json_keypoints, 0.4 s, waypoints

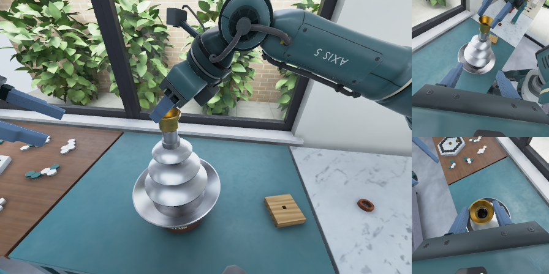R 415 138 367, 17 66 -73, 97 -25 0, 54. L 318 312 374, 36 -69 -63, -89 -46 0, 76. Base. Head 8 36. Camera 116 13 524, 80 12 -59, 14 -99 0
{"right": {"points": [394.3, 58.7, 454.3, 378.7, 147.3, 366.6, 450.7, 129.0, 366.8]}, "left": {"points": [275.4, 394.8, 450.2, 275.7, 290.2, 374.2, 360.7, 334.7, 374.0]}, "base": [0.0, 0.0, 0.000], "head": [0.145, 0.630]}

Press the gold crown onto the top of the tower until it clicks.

{"right": {"points": [393.2, 59.6, 436.6, 382.3, 147.2, 349.2, 444.8, 131.3, 349.3]}, "left": {"points": [275.2, 394.5, 450.4, 275.5, 289.9, 374.4, 360.6, 334.4, 374.1]}, "base": [-0.2, -0.1, 0.000], "head": [0.144, 0.628]}
